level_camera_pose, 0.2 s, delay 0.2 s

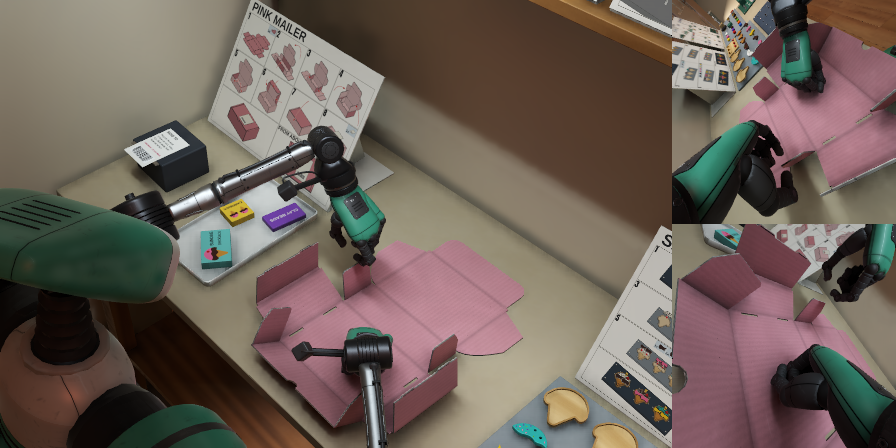R 35 1258 978, -1 100 3, 5 -3 100, 0, tips 34 66 101, 21 42 64, 5 40 64, -10 38 59, -22 37 55. L 24 1152 1171, -9 97 21, -67 -21 71, 12, tips 17 -28 107, 17 -67 108, 6 -44 74, -10 -40 66, -21 -39 59. Base. Camera 1250, 0 68 73, 100 0 0
R509814495499600503505497600000t500500500i500500500m500500500r500500500l500500500 L506788543491597521433479571012t500500500i500500500m500500500r500500500l500500500 B500500500

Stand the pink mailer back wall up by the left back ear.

R509818493499600500505500600000t501482514i500500501 L507791544492597522433479571013l501501500
